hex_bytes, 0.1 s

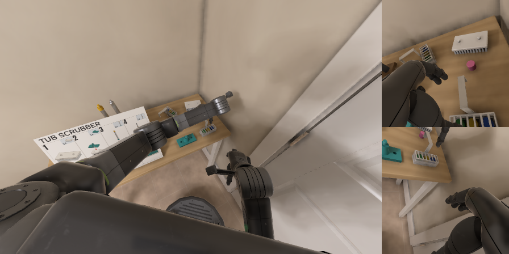R 159 527 188, 0 100 0, 21 0 98, 96, tips 15 -12 123, 21 106 124, 4 106 125, -13 107 122, -28 104 102. L 77 560 499, 11 99 11, 73 0 -68, 82, tips 15 1 124, 24 -96 126, 6 -95 126, -10 -40 66, -22 -39 60. Base. Head 12 52. Camera 1437, 0 79 61, 100 0 0

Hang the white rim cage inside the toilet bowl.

8008008008008008000008008008008008008008008008008008008008008008008527958118017888981CF800800800800800800800800800800800800800800800800800800800800
